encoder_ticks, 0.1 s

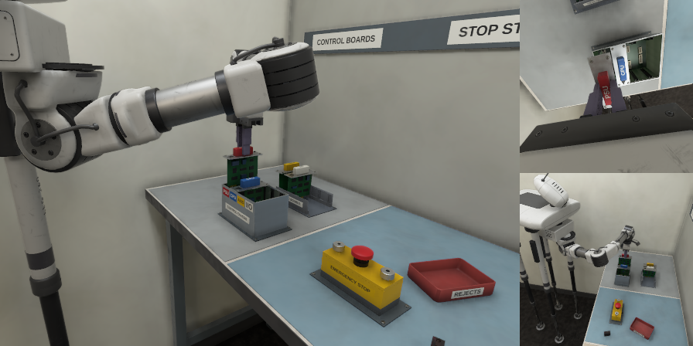R joints 23 105 -81 112 107 -92 72, 601 258 194, 0 0 -100, 31 -95 0, 15. Torso joints 665. Base. Camera 383 -584 399, 29 91 -30, 96 -29 3
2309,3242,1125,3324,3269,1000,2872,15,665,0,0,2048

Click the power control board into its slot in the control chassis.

2309,3227,1108,3334,3249,1012,2876,0,665,0,0,2048
